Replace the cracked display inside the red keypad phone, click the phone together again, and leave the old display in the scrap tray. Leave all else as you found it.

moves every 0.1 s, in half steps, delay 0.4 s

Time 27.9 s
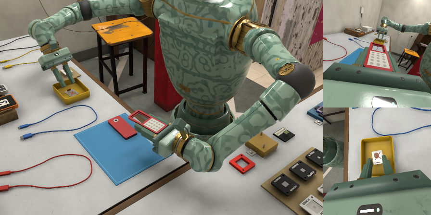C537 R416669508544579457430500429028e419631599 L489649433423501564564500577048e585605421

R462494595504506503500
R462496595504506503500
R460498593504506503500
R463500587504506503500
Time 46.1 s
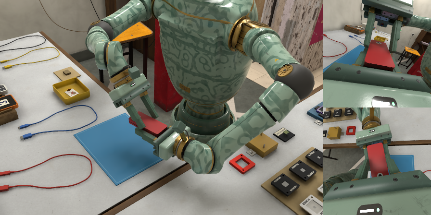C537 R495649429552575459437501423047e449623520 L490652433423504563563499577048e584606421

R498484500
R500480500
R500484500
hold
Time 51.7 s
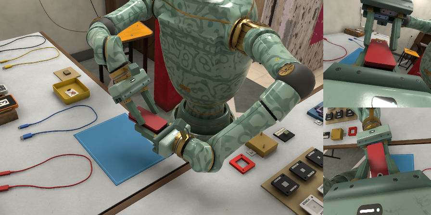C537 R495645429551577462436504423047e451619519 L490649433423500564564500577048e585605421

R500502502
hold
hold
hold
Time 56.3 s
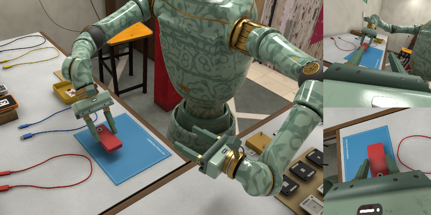C537 R462669432540577451422501438047e439632531 L518641410423501564564499577070e600605423

hold
hold
R500500502500500500521
hold
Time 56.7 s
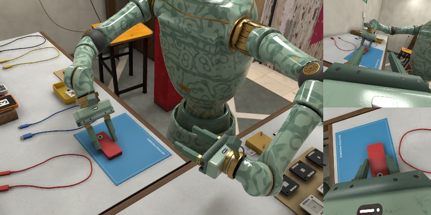C537 R462675432539577450421500438047e440636532 L518641410423501564564500577070e600605423

hold
R502498500
R502496500
R497484506
R490470512
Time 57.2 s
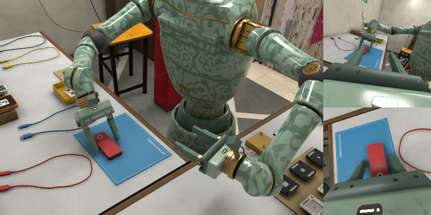C537 R462675432539577450421500438068e439637532 L518641410423501564564499577070e600605423

R482454525
R474442536
R466436545
R461434550
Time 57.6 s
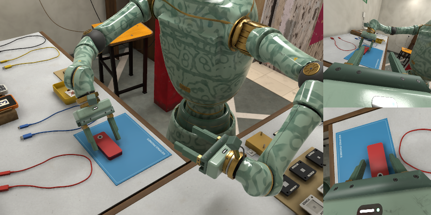C537 R462674433539577450421500438068e439636532 L518641409423501564564499577070e600605423

R463438551
R466444547
R474458536
R482470525
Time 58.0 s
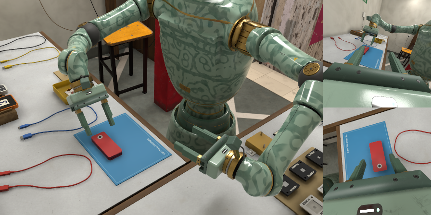C537 R457663439539577450421500439068e432631538 L518641410423500564564500577070e600605423

R490484512
hold
hold
R502498500
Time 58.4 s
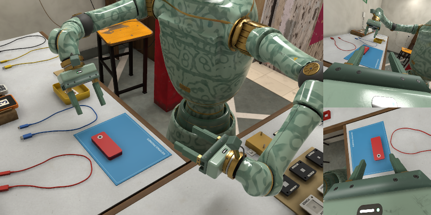C537 R450652448539577450421500439068e426626547 L518641410423501564564500577070e600605423

hold
hold
hold
hold
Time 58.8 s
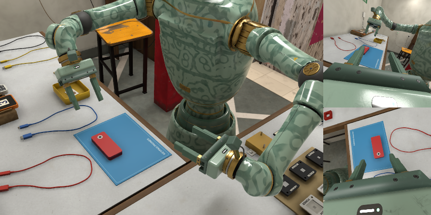C537 R448650450539577450421500438068e425625548 L518641410423501564564499577070e600605423

hold
hold
hold
hold
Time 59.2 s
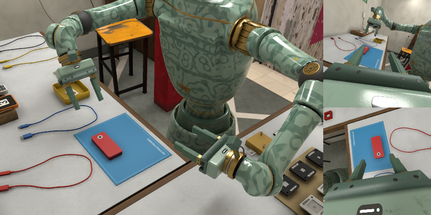C537 R448650450539577450421500438068e425625548 L518641410423501564564500577070e600605423

hold
hold
hold
hold
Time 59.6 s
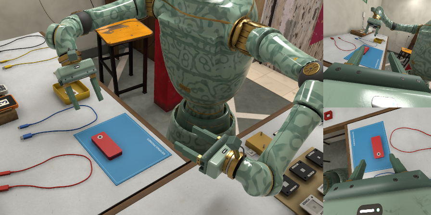C537 R448650450539577450421500438068e425625548 L518641410423501564564500577070e600605423

done
